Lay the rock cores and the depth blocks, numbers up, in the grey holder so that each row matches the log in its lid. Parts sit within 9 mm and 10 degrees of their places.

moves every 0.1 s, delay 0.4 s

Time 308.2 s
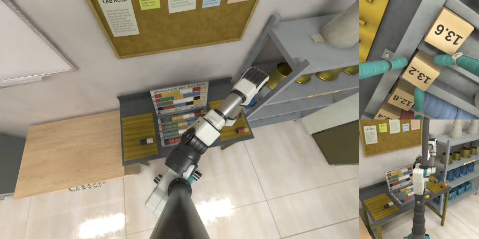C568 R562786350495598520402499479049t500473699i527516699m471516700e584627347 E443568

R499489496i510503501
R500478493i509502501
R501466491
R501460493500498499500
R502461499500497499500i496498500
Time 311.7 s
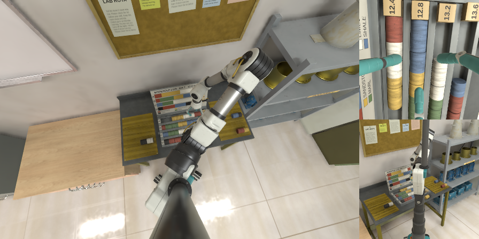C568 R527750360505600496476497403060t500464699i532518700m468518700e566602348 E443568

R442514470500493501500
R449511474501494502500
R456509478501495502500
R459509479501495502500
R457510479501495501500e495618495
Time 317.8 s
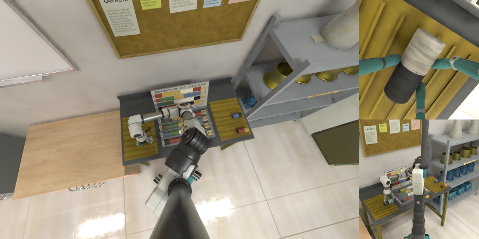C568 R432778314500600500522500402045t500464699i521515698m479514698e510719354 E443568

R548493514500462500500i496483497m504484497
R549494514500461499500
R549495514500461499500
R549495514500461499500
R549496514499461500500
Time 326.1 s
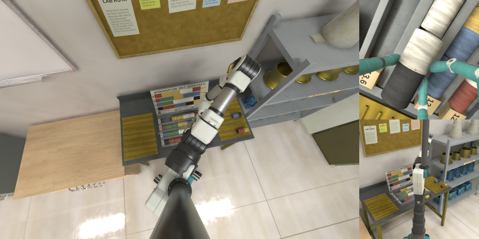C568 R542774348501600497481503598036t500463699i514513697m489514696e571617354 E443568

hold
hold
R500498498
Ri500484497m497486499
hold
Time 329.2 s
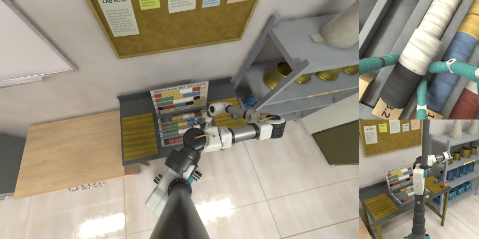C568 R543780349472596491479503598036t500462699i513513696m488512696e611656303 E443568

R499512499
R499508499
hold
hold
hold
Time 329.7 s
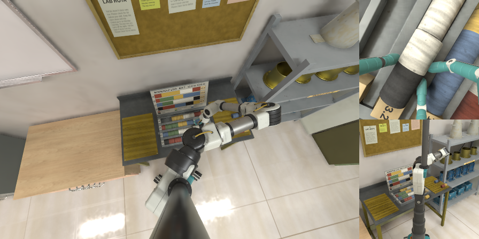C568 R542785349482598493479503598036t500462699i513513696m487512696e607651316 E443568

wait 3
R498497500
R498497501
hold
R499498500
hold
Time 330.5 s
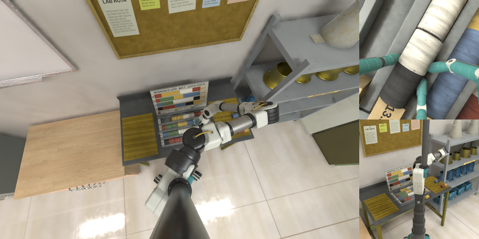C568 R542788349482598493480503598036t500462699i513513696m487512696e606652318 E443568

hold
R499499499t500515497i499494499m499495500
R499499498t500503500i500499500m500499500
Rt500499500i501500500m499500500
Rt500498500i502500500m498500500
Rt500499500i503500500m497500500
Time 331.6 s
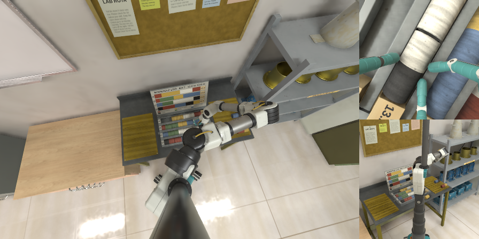C568 R542787349482598493480503598041t500460700i515514696m485514696e606652318 E443568

R503456502501499500500t500503500i505501500e506479476
R497458502501498500500t500504500m498500501e504482482
R484469502502495499500t500504500e499488500
R469481501503492499500m499500500e494499517
R453492500504489498500e489507536
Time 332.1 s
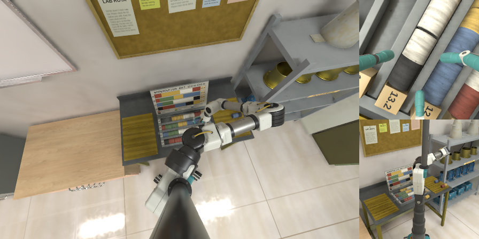C568 R544777349483598493480503598076t500452700i536522699m464522699e608647313 E443568

R441499501505487498500e483514551
R435504501506486498500e475518562
R433507500506485498500e469521566
R438510500506486498500e463524564
R445513499505487498500
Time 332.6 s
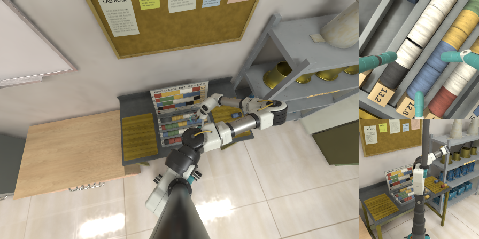C568 R531767351485599496468499595074t500456700i537522699m462522700e606644319 E443568

R458512499504491499500
R471509499503494499500
R484505498
R493501498501498500500
hold
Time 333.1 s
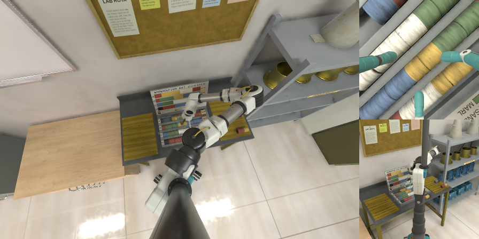C568 R508772351488599501451493587074t500456700i537522699m462522699e594652341 E443568

hold
hold
hold
hold
R501500498
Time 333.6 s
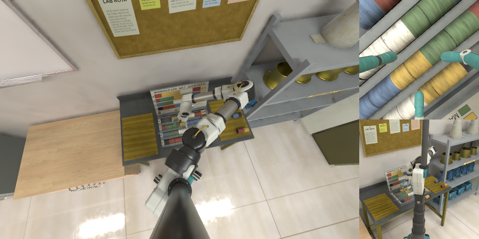C568 R502774351488599503447491584074t500456700i537522699m462522699e586654350 E443568

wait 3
R500499499 B499501499
B493501492
B481502478
B468503462
B457504448
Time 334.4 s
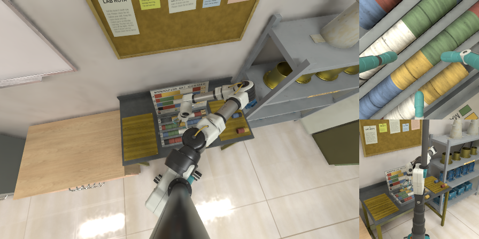C568 R503774351488599503447491584074t500456700i537522699m462522699e587654350 E443568

B449506438
B443507433
R499498497500500500500 B441507431
B443507433
B449507439
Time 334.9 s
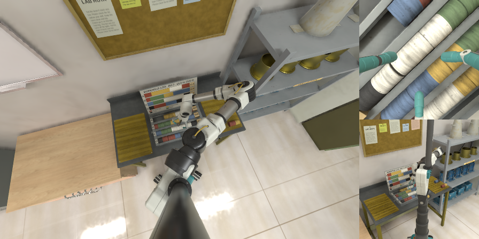C568 R504774350488599502447492584074t500456700i537522699m462522699e588654348 E443568

B458505449
B469503462
B482501477
hold
hold
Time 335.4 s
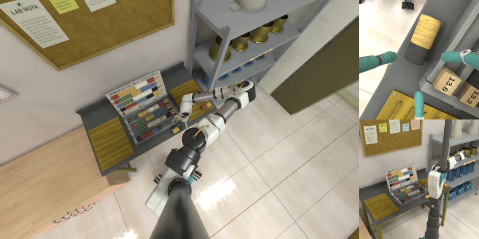C568 R502774350488599502447491584074t500456700i537522699m462522699e585654349 E443568

hold
hold
hold
hold
hold
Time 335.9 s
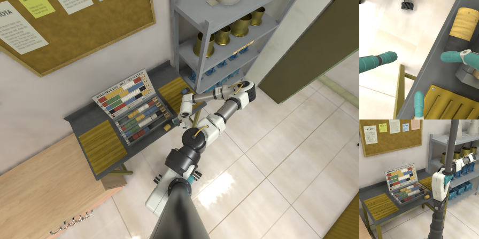C568 R503774351488599502447491584074t500456700i537522699m462522699e587654350 E443568

R494500499501499500500
R488500499501497500500
R478501499502495499500
R468503499503493498500
R458504499504491498500
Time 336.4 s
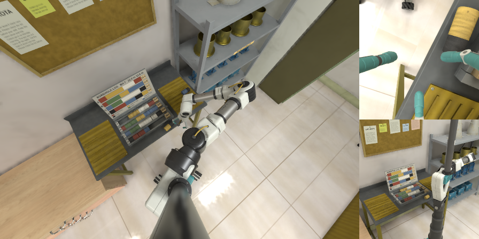C568 R503774351488599502447492584074t500456700i537522699m462522699e587654349 E443568

R451505499504489498500
R451504498504489498500
R456504498504490498500
R467503498503493498500
R478501498502495499500
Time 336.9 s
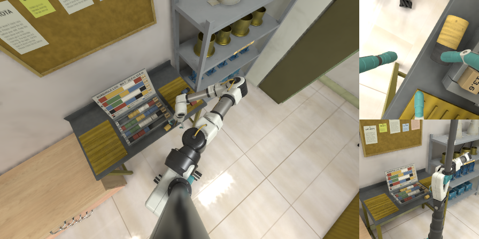C568 R493775351489599505440490580074t500456700i537522699m462522699e576656359 E443568

R489500498
hold
hold
hold
hold
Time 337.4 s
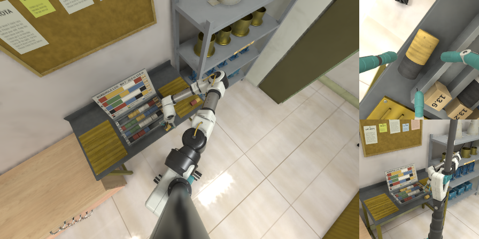C568 R476777351492599508430488570074t500456700i537522699m462522699e555660372 E443568

hold
R500498499
hold
hold
R501499499
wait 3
R500505498
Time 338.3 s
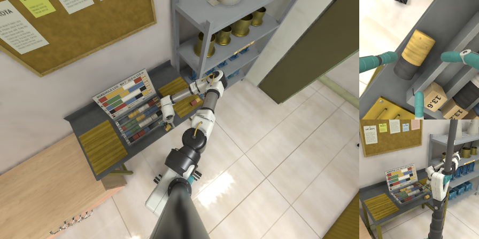C568 R476777352491599508429488570074t500456700i537522699m462522699e554660372 E443568

R499513498
R498523499
R497529501501500499500e481507507
R498529501e482508506
R498525501e483507505
R499519500e489505503
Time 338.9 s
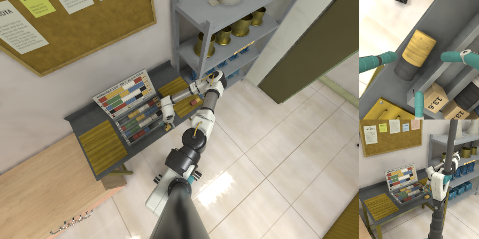C568 R476779352491599508429488570074t500456700i537522699m462522699e553661372 E443568

R500513500e493503502
R500507499
hold
hold
hold
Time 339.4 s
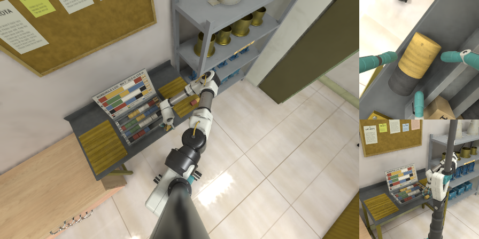C568 R475791353492599509429488570074t500456700i537522699m462522699e544664375 E443568

Rt500503500i498499501m502498500
Rt500508500i493496501m507496500
Rt500512500i490494500m510494500
Rt500512500i489494500m510494500
Rt500501499i498498499m502499499
Rt500507497i492493497m508494497
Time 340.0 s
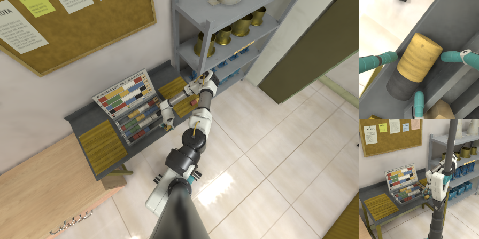C568 R475792353492599509429488570071t500458700i536521700m463521700e544664375 E443568

Rt500514496i484488495m516488495
Rt500518496i480487494m520487494
R500497498t500521496i481486494m519487495
R500491498i485487495
R501483497m511488496
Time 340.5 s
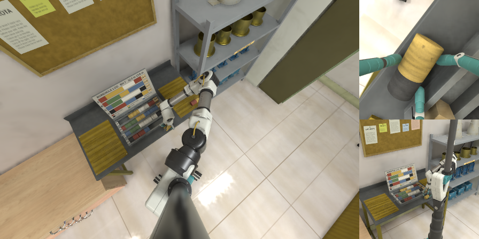C568 R475792353492599509429488570056t500464699i528518699m471518699e544664375 E443568

R503469496m511488496
R504458495500501500500
R503455495500504501500
R502460496499509501500
R499470499498517501500
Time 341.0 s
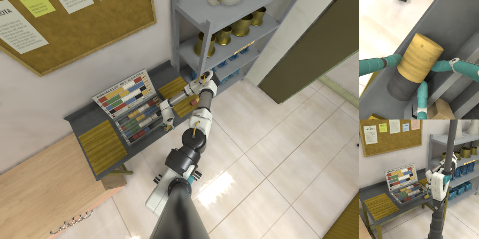C568 R475789352492599509429488570042t500465699i517516697m483516697e547663374 E443568

R497478501497524501500
R495485502497531502500
R494490502497535502500
R494493503497538502500
R493494503496538502500
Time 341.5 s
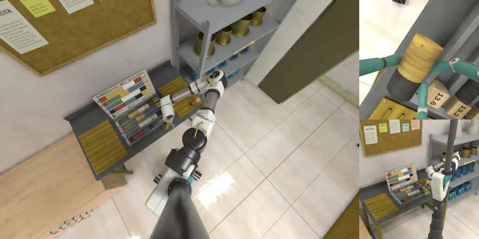C568 R475774352492599509439488579041t500465699i517516697m484516697e555659371 E443568

R493495504496538502500
R494495503497538502500e497498501
R494495503497538502500e496498501
R493495503497538502500e496498501
R493496503497538502500
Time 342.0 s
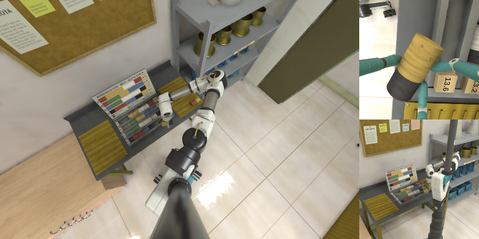C568 R473771353493599508483491598041t500465699i516516697m484516697e554659371 E443568

R494496503497539502500
R494496503497539502500
R493496504497539502500
R493497503497538501500
R493497503498538501500
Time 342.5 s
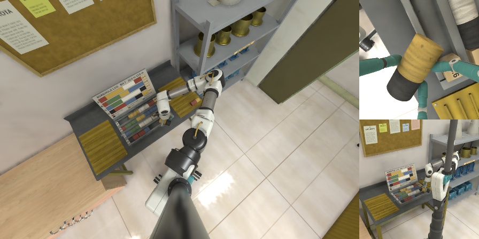C568 R471770355494600506538497592041t500465699i516516697m484516697e552659373 E443568

R493497503498538501500
R494497503498538501500
R494498503498539501500e496498502
R494499503498539501500
R493499503498538501500
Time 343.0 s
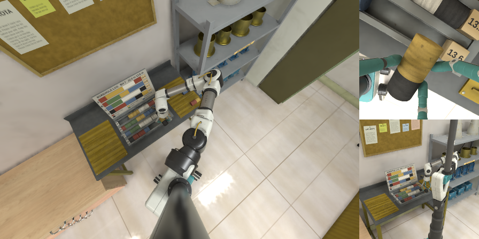C568 R467769357496600505586501551041t500465699i516516697m484516697e549660373 E443568

R493500503498538501500
R494500504498538501500
R494501503499539501500
R494501503499539501500
R493501503499538501500
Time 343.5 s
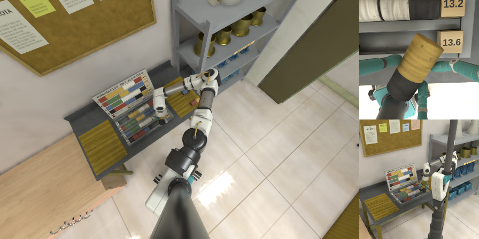C568 R465769359497600504600503502041t500465699i516516697m484516697e546660374 E443568

R494501503499536501500
R495501503499532500500
R496500502499525500500
R497499500499518500500e497498501
R498499499
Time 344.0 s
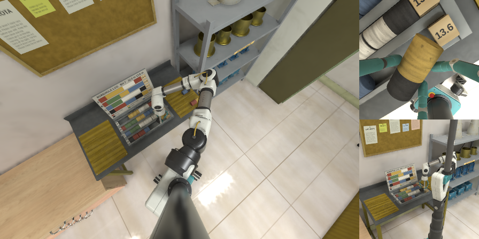C568 R462770361497600503585504447041t500465699i516516697m484516697e543661375 E443568

hold
hold
hold
R500503499501501500500
R500509498
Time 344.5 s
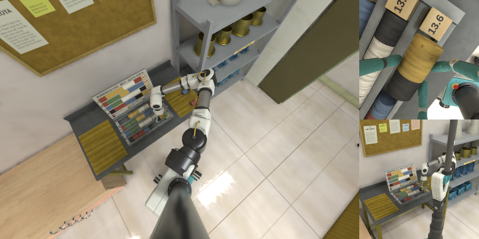C568 R460771362498600502561503420041t500465699i516516697m484516697e541661376 E443568

R500518498
R499523498
R499525499
R499523499500500501500
R500519499
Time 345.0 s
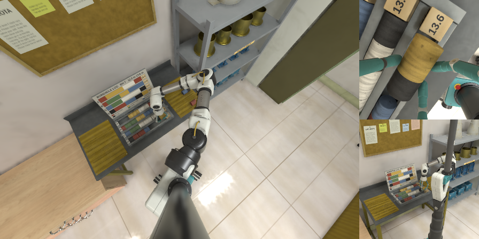C568 R460775363498600502560503420041t500465699i516516697m484516697e539662376 E443568

R501515499
R502510500
R503506501
hold
hold
